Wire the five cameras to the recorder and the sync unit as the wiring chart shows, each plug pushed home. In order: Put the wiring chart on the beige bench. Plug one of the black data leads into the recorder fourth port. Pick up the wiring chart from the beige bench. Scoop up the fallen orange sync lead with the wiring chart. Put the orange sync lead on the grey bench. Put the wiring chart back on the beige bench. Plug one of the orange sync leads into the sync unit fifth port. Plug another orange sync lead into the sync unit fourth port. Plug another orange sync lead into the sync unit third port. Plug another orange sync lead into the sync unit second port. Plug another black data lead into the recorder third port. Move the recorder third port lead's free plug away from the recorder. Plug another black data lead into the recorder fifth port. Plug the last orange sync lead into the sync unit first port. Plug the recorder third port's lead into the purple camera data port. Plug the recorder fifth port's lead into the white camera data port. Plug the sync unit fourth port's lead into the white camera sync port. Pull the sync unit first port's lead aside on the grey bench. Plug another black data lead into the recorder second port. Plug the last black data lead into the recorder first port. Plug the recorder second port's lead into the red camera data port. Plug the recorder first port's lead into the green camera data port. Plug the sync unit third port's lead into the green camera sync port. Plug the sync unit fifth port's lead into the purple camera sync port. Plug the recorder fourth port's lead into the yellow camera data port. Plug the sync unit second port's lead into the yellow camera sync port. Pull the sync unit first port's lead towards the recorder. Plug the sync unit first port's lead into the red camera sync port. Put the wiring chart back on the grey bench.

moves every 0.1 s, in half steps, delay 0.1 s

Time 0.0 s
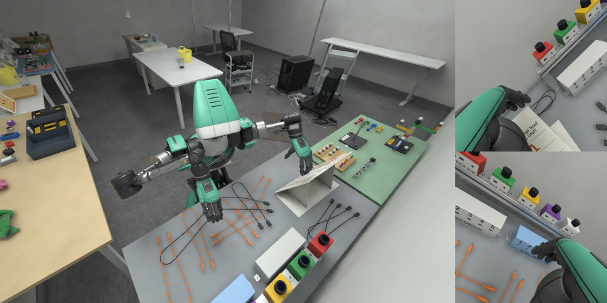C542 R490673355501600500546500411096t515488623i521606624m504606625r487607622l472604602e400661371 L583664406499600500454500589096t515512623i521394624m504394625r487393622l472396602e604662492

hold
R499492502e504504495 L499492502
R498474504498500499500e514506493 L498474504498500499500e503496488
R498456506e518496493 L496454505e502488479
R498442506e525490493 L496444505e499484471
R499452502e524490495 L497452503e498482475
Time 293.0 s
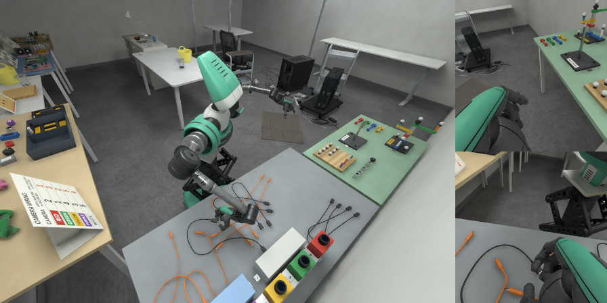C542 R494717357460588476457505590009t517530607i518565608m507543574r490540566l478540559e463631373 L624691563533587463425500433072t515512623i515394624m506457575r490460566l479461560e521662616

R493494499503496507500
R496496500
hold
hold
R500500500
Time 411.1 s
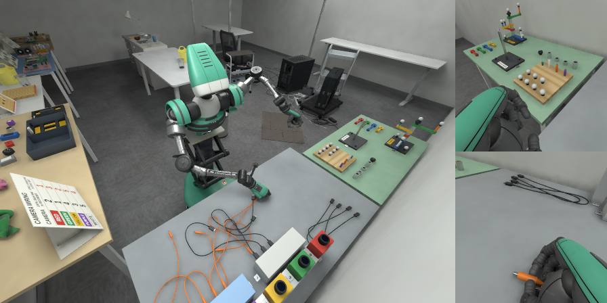C542 R563745423532587538576500435000t518535606i519555607m507544568r491540560l479540554e445699436 L621691518510587451402500481014t517473607i517432608m506457574r490460566l479461559e559637615

hold
Rm500500497l500501498
Rm500501498r499501499
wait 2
R500496500t500507497i501492497r500502499l500501500
R498490499t501509496i502491496
R498476499i502491495m500500499
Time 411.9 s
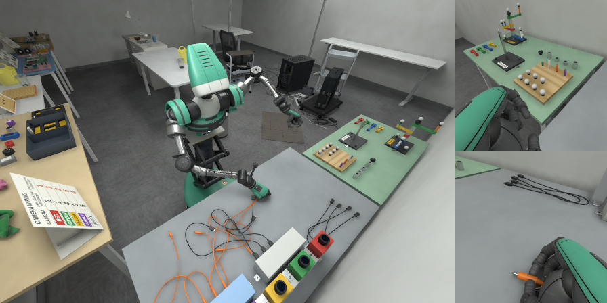C542 R563745423532587538576500435000t518535606i519555607m507545563r490542556l478541551e445699436 L622691518510587451402500481014t517473607i517432608m506457574r490460566l479461559e559637615

R498460499502500497500t500507497i501493496
R496442495509504492500t500505498i500495497
R492430491515510486500
R487424488520516483500
R483420485523520479500
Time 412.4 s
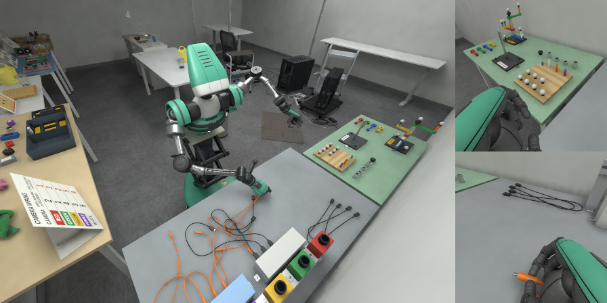C542 R562734423538583541574500433000t517535606i519555608m507545562r490543556l478542551e442697435 L622691518510587451402500481014t517473607i517432608m506457574r490460566l479461559e559637615

R482418484522522477500
R480418483521522475500e458500494
R477420481521524475500t501506497i501494496e456500495
R475420479519524474500t501505498i501495497
R474420478517524473500
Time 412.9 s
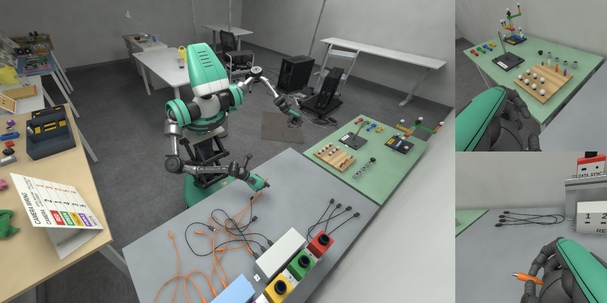C542 R558713419561566545560500420000t517535606i519555608m507545562r490543556l478542551e432697433 L622691518510587451402500481014t517473607i517432608m506457574r490460566l479461559e559637615

R474420478516522475500
R474420478515522473500
R475420477515524473500
R477422478513524472500
R475420479511524471500t501506497i501494497
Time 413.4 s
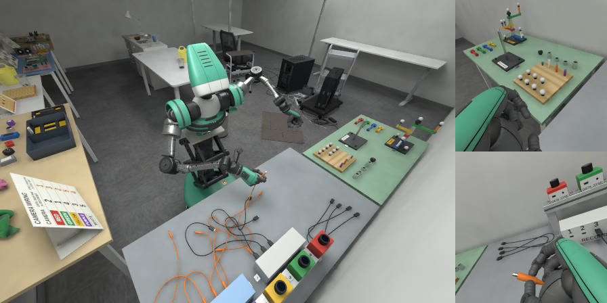C542 R552692413582543538542500409000t518535606i519555608m507545562r490543556l478542551e424700435 L622691518510587451402500481014t517473607i517432608m506457574r490460566l479461559e559637615

R477422481510524470500t501508497i501493496
R477420481510524470500t501509496i501492495e503524520
R480420480508524469500i502491495e513526522
R482422484507522470500t501510495i502490494e522528524
R485432487506520472500e528528526
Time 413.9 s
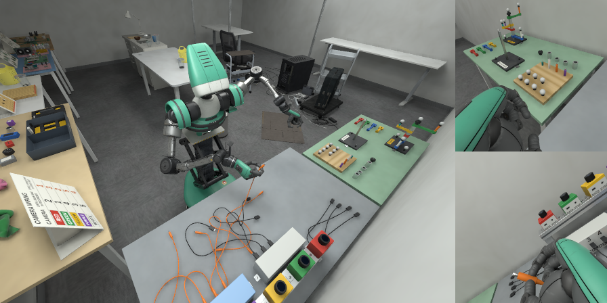C542 R547672407596518522523500403000t518535606i519555608m507545562r490543556l478542551e424706439 L622691518510587451402500481014t517473607i517432608m506457574r490460566l479461559e559637615

R488444489504518478500t502510495
R493466492502512487500
hold
hold
hold
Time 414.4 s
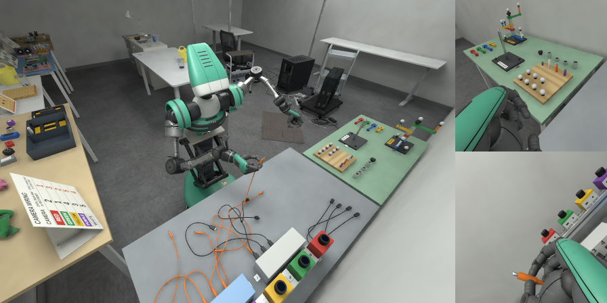C542 R544660404599502511511501401000t518535606i519555608m507545562r490543556l478542551e429710443 L622691518510587451402500481014t517473607i517432608m506457574r490460566l479461559e559637615

hold
hold
hold
hold
R496480499499504492500
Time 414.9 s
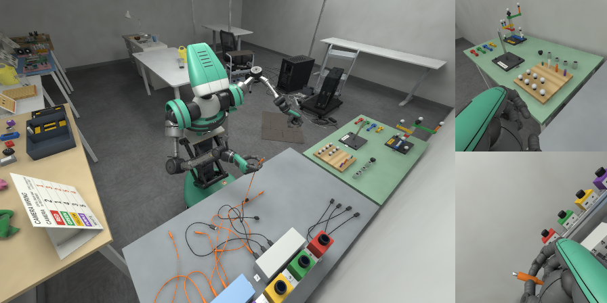C542 R544660404599502511511501401000t518535606i519555608m507545562r490543556l478542551e429710443 L622691518510587451402500481014t517473607i517432608m506457574r490460566l479461559e559637615

R492458497499510484500
R489436495501516476500
R490424493502522474500e558514525
R489412492501526478500
R489402492498528486500e563476492
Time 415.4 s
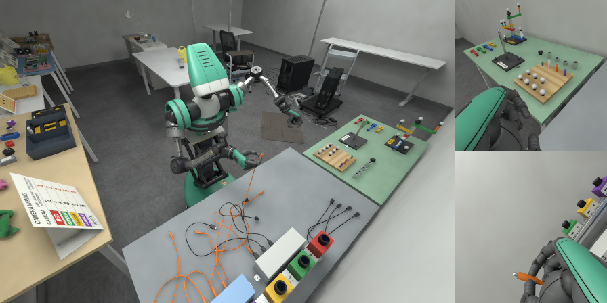C542 R542649402599489501501500400000t518535606i519555608m507545562r490543556l478542551e436713447 L622691518510587451402500481014t517473607i517432608m506457574r490460566l479461559e559637615

R489396492498528493500e552452466
R492394491500528497500e541430448
R492394494501528498500e547422450
R494394495500528500500e543410452
R497400498500528500500e537404453
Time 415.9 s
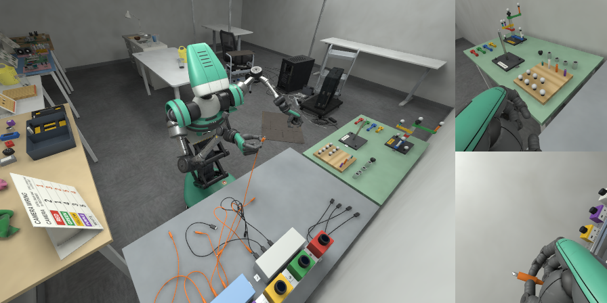C542 R540623399596482478478500403000t518535606i519555608m507545562r490543556l478542551e449701440 L622690518510587451402500481014t517473607i517432608m506457574r490460566l479461559e559637615

R497400498500526500500e532400459
R496416499500522500500e532416476
R497432500500518500500e525432486
R499462502e513458492
R499484502
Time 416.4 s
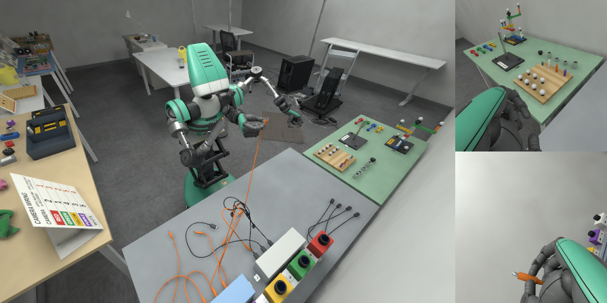C542 R539602397589482459458500409000t518535606i519555608m507545562r490543556l478542551e457679432 L622690518510587451402500481014t517473607i517432608m506457574r490460566l479461559e559637615

hold
hold
hold
hold
hold
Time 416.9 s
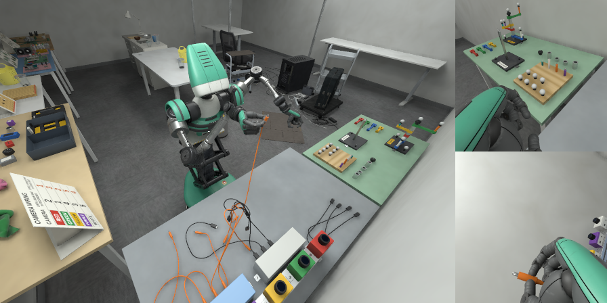C542 R539600397589482458457500410000t518535606i519555608m507545562r490543556l478542551e458677431 L622691518510587451402500481014t517473607i517432608m506457574r490460566l479461559e559637615

hold
hold
hold
hold
hold
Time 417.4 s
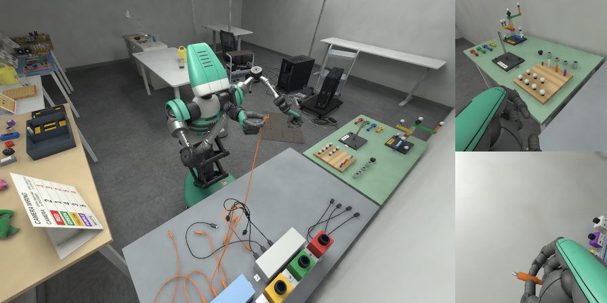C542 R539600397589482458457500410000t518535606i519555608m507545562r490543556l478542551e458677431 L622691518510587451402500481014t517473607i517432608m506457574r490460566l479461559e559637615

hold
hold
hold
hold
hold
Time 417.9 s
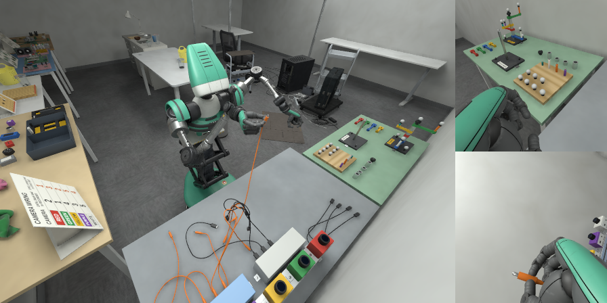C542 R539600397589482458457500410000t518535606i519555608m507545562r490543556l478542551e458677431 L622691518510587451402500481014t517473607i517432608m506457574r490460566l479461559e559637615

hold
hold
hold
hold
hold
